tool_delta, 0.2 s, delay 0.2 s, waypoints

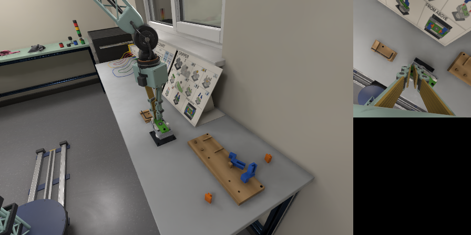R -129 460 680, -1 100 1, 78 1 -62, 8. Base. Camera 557, -5 58 81, 100 8 0

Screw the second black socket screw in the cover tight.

R498507500500500577492 B500499500
